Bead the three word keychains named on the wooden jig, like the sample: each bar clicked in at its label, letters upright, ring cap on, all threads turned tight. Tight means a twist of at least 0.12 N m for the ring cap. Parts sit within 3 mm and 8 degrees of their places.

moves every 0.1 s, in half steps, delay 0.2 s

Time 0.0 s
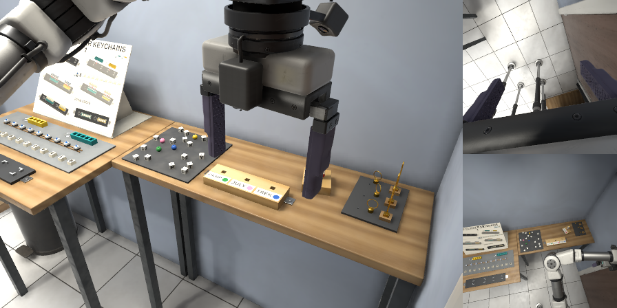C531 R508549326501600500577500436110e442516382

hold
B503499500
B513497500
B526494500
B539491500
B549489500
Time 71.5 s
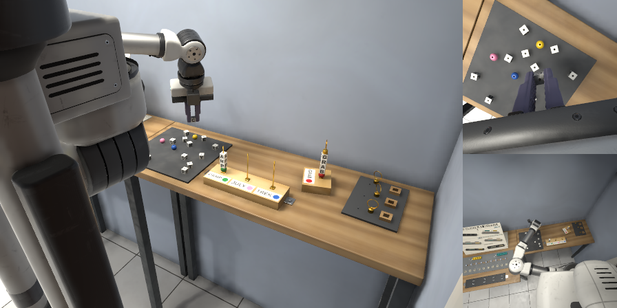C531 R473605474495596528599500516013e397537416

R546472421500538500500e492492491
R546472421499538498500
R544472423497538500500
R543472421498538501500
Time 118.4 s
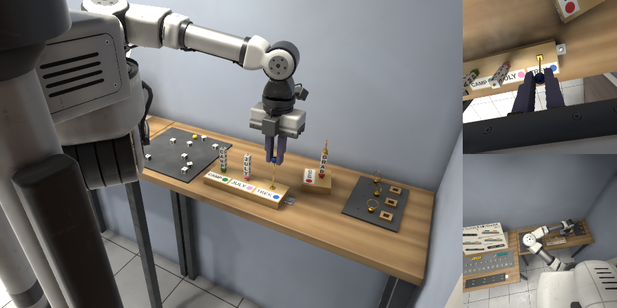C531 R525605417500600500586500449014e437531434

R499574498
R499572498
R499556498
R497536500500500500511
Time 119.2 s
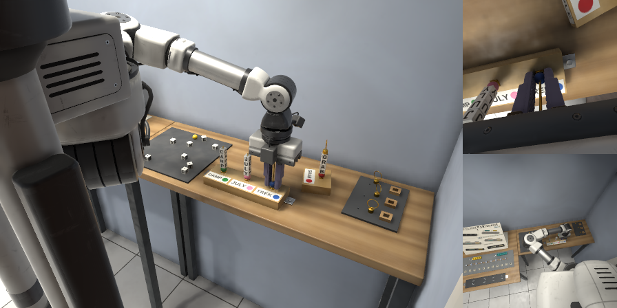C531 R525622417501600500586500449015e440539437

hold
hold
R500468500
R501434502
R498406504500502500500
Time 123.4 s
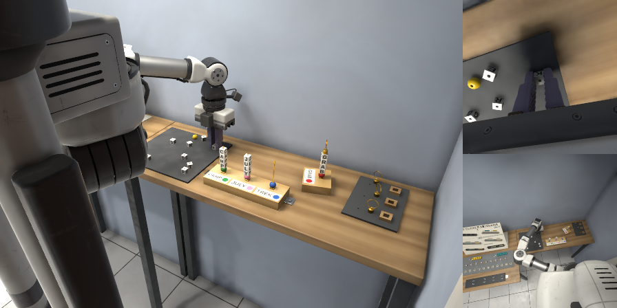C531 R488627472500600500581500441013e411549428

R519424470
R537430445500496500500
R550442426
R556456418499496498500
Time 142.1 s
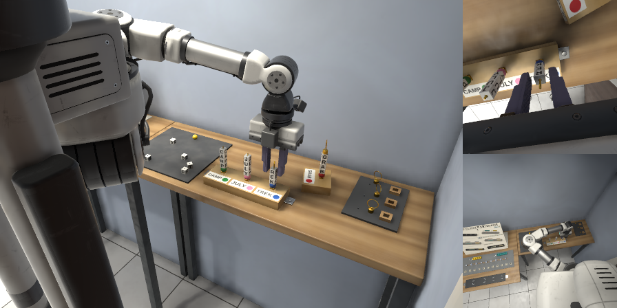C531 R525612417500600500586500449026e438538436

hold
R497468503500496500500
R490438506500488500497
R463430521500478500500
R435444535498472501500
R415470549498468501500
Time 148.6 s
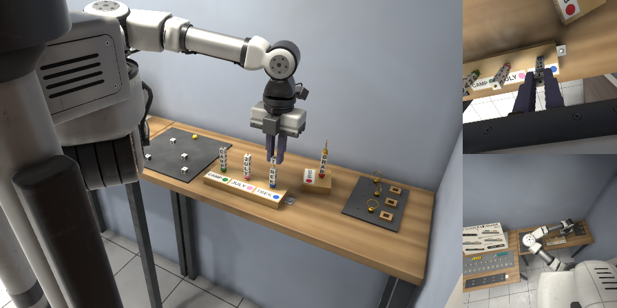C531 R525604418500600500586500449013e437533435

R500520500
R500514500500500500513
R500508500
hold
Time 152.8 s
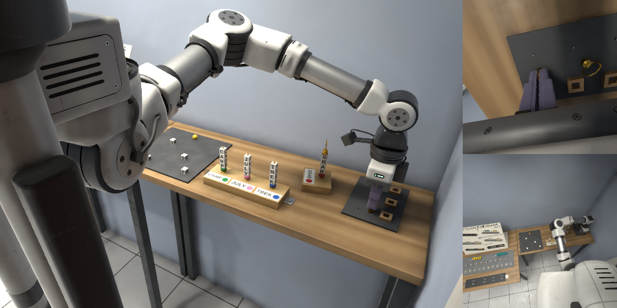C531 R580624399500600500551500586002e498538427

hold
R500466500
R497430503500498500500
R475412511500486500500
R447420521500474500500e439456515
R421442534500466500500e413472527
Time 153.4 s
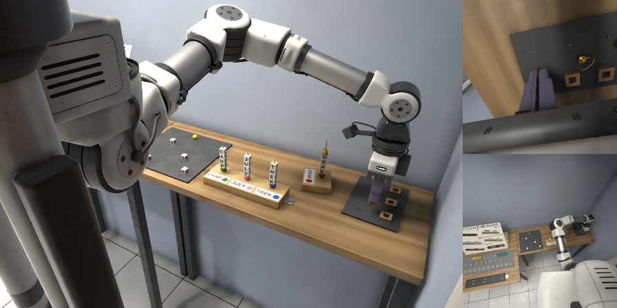C531 R579617399500600500551500586002e497534427

R405464539498462501500e397484530
R396476542498460501500e387502531
R395478543498460501500e385500522
R395478543498460501500e384494512
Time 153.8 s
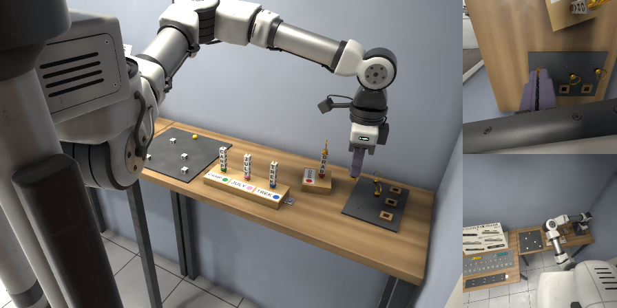C531 R565604405501600500530500595002e480527432

R396478544501460502500e384508510
R396476544501462502500e385510501
R396478544498462501500
R395478543498460501500
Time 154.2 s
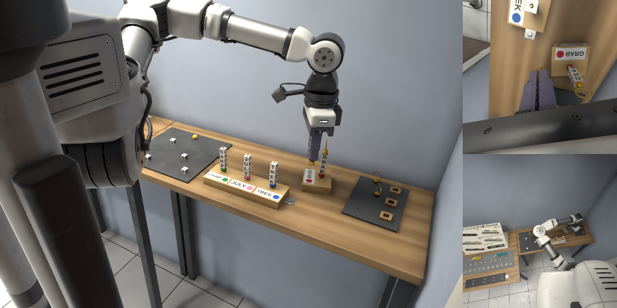C531 R543599414501600500502500600002e456527435

R396478542500460500500
R396478542501460502500e390504467
R397478543500462503500e393526468
R396484544498462501500e398522458
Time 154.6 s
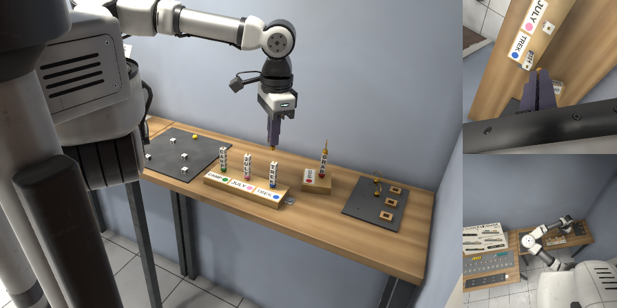C531 R521595423501600500474500597002e431526431

R402494542498462501500e409508452
R428516530500468500500
R459538517501476502500
R484534509501486502500
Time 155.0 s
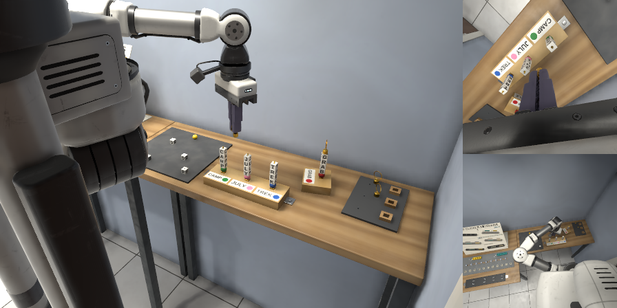C531 R500591432500600500449500586002e410529422

hold
hold
hold
R500510497
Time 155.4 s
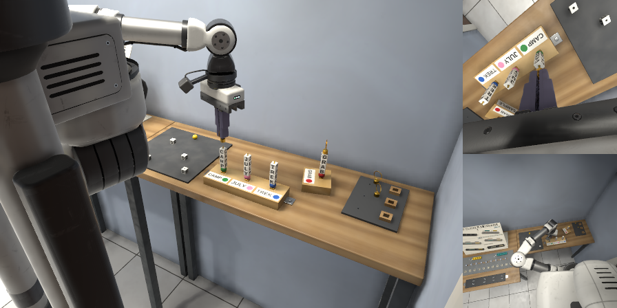C531 R495597435500600500439500579002e405531420

R500518497
R499520498
R500516500
R500514500
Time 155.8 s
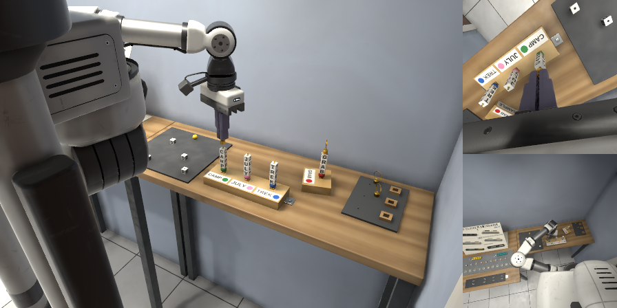C531 R495599434500600500439500579002e405532420

R500510500
hold
hold
R500506500497544500500
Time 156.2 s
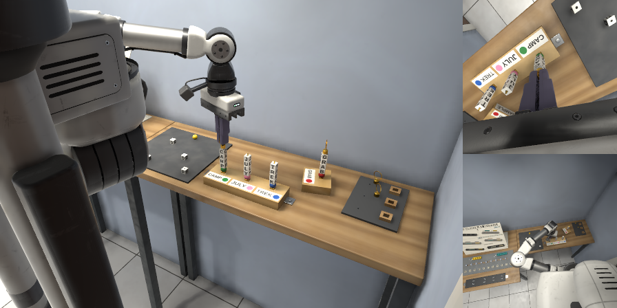C531 R495601435500600501439499579002e406533421

R500504500497588500500
R499504498500608500500
R499504498500610500500
R499504498499612498500
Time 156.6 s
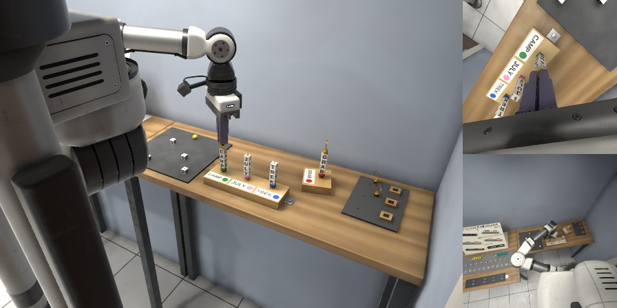C531 R495601435500600500473500596002e405535421

R500504500499612498500
R499504498500610500500
R500502497500610500500
R500502497498612501500
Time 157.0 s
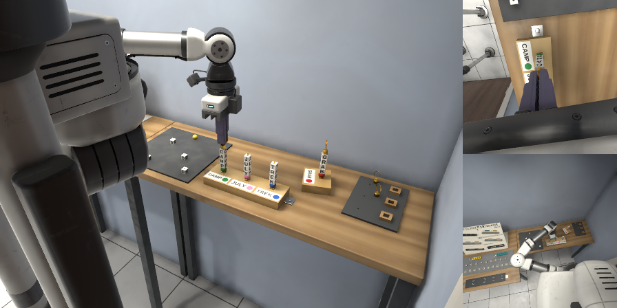C531 R494601435500600501549499587002e405540422

R499502498497612500500
R499502498497612500500
R499502498499612498500
R500502497500612500500
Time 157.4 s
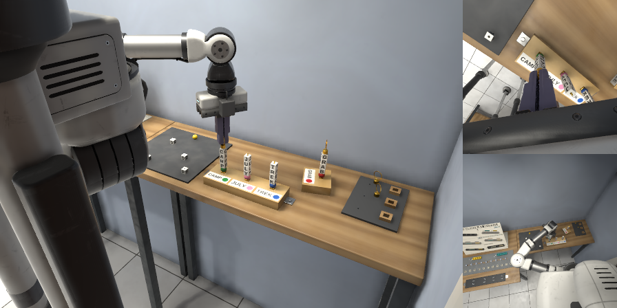C531 R494601435500600501596500527002e405544423

R500500497498610501500
R499500498498610501500
R499500498497612500500
R499500498500612500500
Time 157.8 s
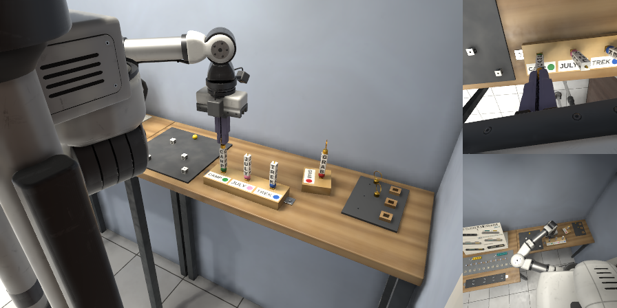C531 R495601435500600501587500451002e405547423

R499500498500604500500
R499500498498568501500
hold
hold
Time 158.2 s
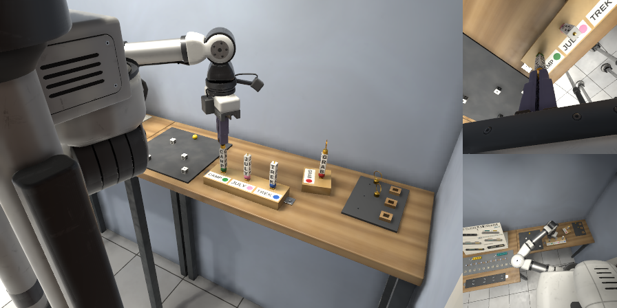C531 R495601435500600501532500405002e405551424

hold
R499500498498500501531
hold
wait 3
R500500500500500500500
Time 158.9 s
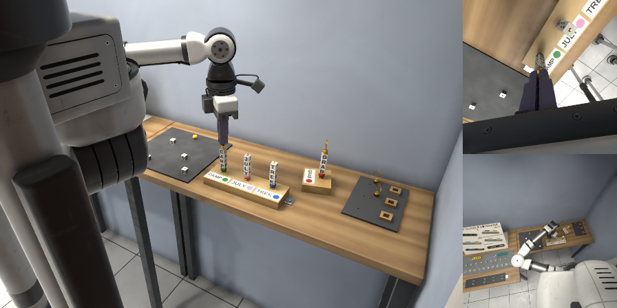C531 R495601435500600500527500404007e405551424

hold
hold
R500498500500476500500
R500498500500430500500e503496500
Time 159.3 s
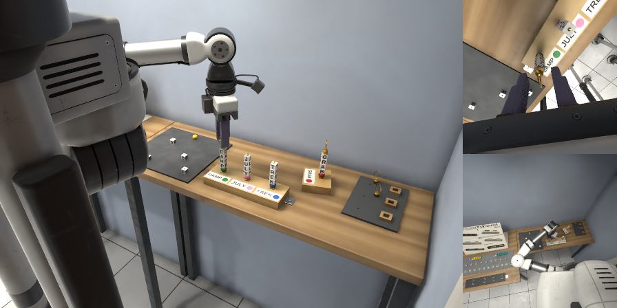C531 R495601435500600500527500404033e405551424

R500500500500396500500
R500502500500384500500
R500500500498384501500
R500500500498384501500
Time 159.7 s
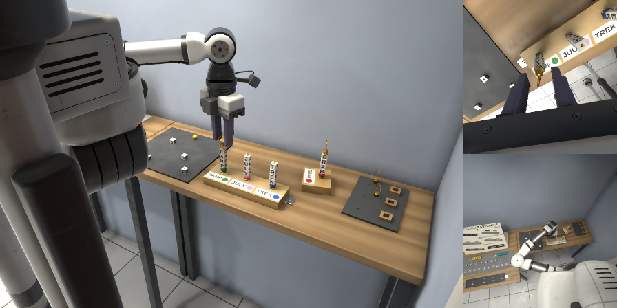C531 R495601434500600500571500430033e405550424

R500500500500384500500
R499500498500382500500
R499500498500382500500
R500500500500384500500
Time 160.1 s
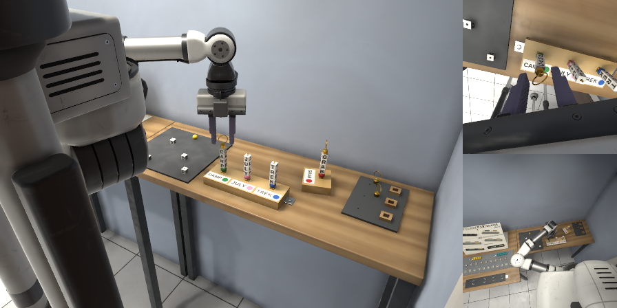C531 R494601435500600500600500505033e405546423

R501500502498384501500
R500500500498382501500
R500500500500382500500
R500500500500384500500e498480494
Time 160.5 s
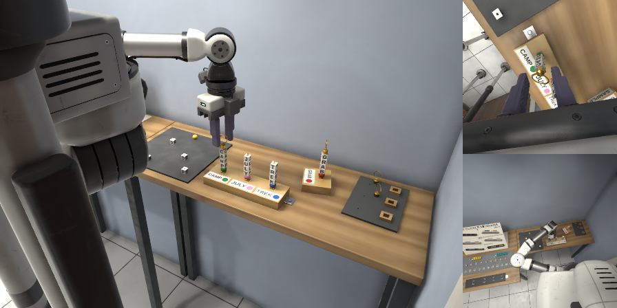C531 R495601435500600500563500578033e405541423

R500500500500384500500
R500500500498384501500
R500500500500382503500
R500500500501382502500
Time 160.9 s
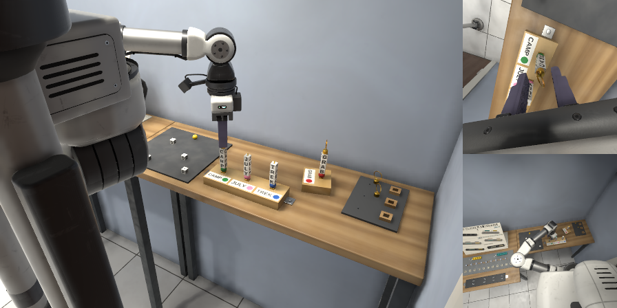C531 R495601434500600500485500599033e405537422

R500500500500384500500e502476493
R500500500500384500500
R498500501500382500500
R500498500501382502500e499496498
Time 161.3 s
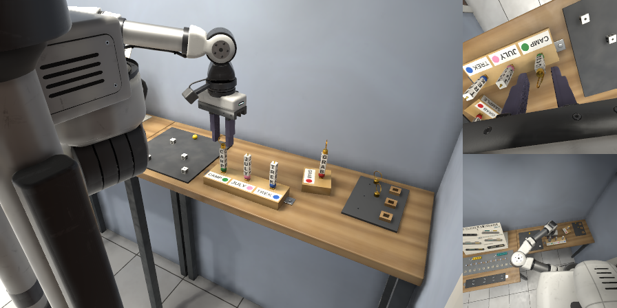C531 R495601434500600500416500555033e406530420

R499498498500384500500e498510501
R500500500500384500500
R500500500498384501500e503488497
R500500500498384501500e500506503
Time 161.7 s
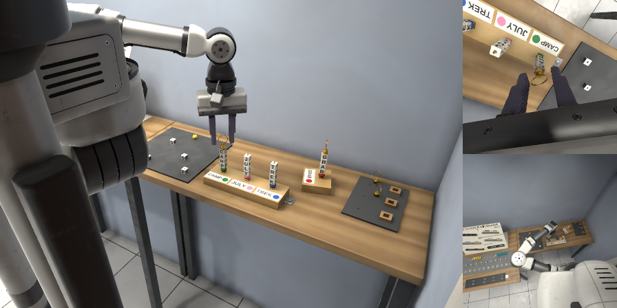C531 R494601434500600500403500475033e406529420

R500500500500382500500
R500500500501382502500e506478495
R500500500500408503500
R500500500498452501500
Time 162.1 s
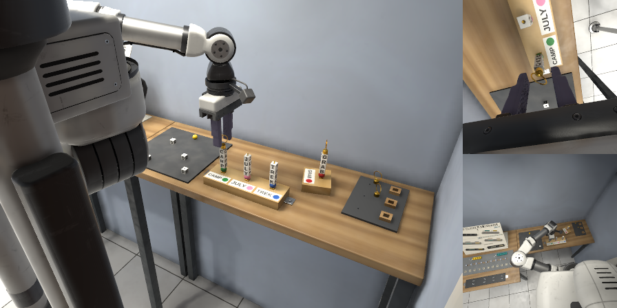C531 R494601435500600500454500411033e406527419

hold
R500500500
R500500500500502500467
hold
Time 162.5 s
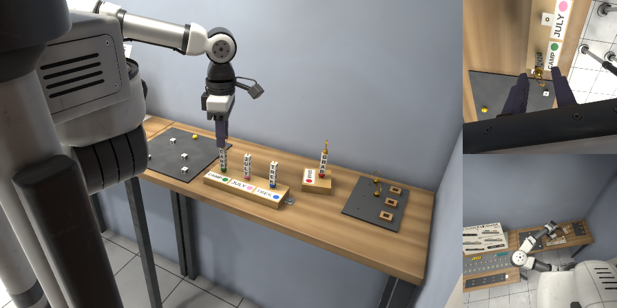C531 R494601434500600500484500401033e407524419

hold
hold
hold
hold
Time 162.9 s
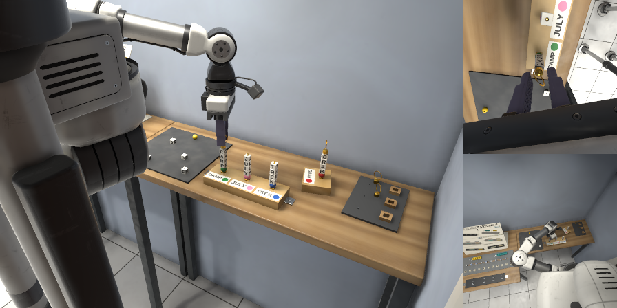C531 R494601435500600500483500401016e407524419

hold
hold
R502500499500524500500
R502500499499568498500
R502500499499604498500
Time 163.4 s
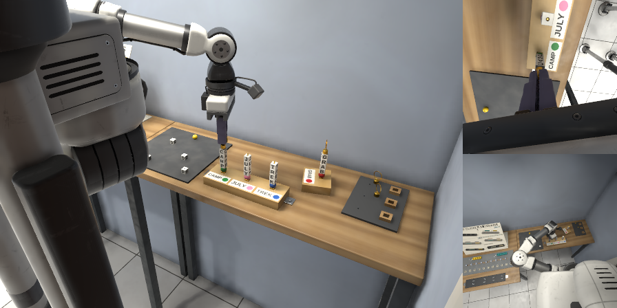C531 R494601435500600500483500401002e407524419

R500500497499616498500
R500500497499618498500
R500500497499618498500e491540508
R500500497499618498500
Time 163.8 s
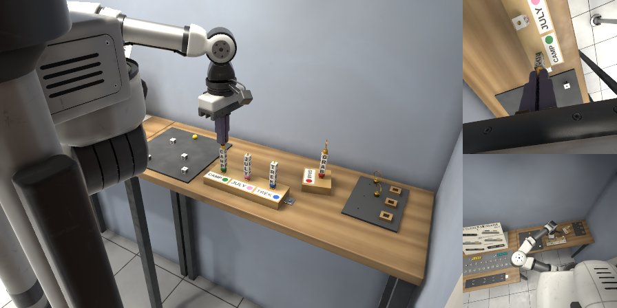C531 R494601435500600501429500429002e406528420

R500500497497618500500
R500500497497618500500
R500500497497618500500
R499500496497618500500
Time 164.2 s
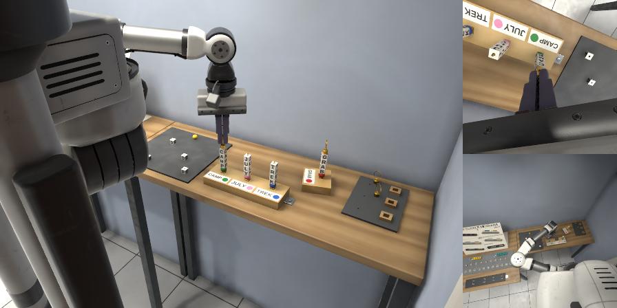C531 R495601435500600501400500505002e405535421

R497500497497618500500
R497500497498618501500
R497500497498618501500
R497500497498618501500
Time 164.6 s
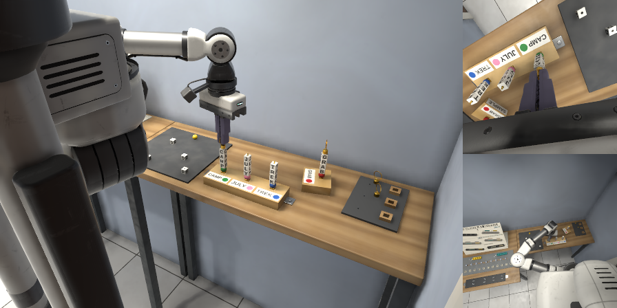C531 R495601435500600501437500577002e405540422

R499500498498618501500e500530506
R499500498500618500500
R497500500500618500500
R497500500500618500500
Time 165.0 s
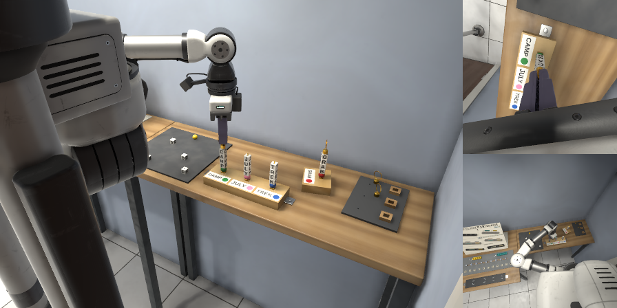C531 R495601435500600501515499599002e405545423

R497500500498618501500
R497500500498618501500
R498500501500616500500
R500500500500616500500
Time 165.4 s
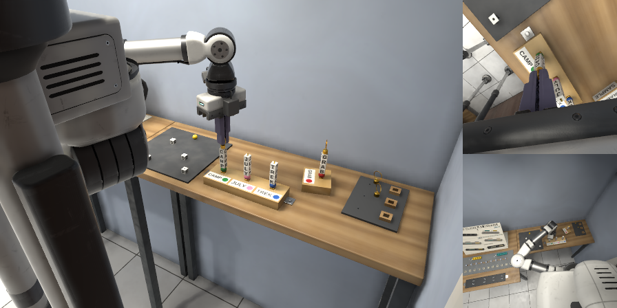C531 R495601434500600500584500555002e405549424

R500500500500616500500
R500500500500618500500
R500500500499618498500
R500498500499618498500
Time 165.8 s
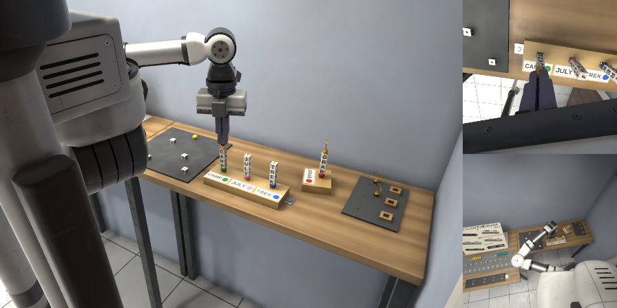C531 R495601434500600500597500475002e405552424

R500498500500616500500e503518503
R500498500500592500500
R500498500500548500500
hold
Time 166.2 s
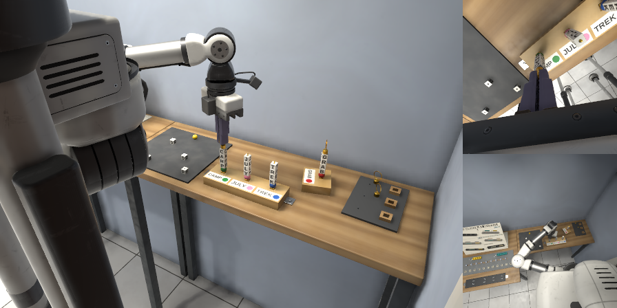C531 R494601435500600500546500411002e405555424

hold
hold
hold
hold
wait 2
